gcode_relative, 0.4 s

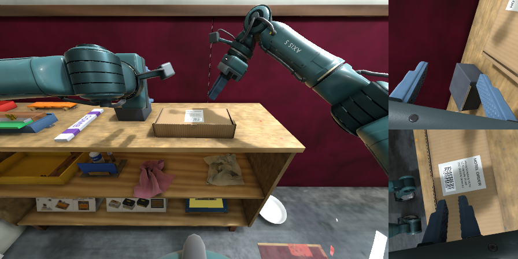R 540 -62 149, -2 49 -87, 100 2 -1, 16. L 508 138 184, 94 1 -34, -34 -1 -94, 70. Base. Head 0 34. Camera 118 0 296, 83 0 -56, 0 -100 0

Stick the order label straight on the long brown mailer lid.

T1 G91 G1 X4.5 Y-43.1 Z31.1 A0.2 B-0.1 C0.1 S69.9
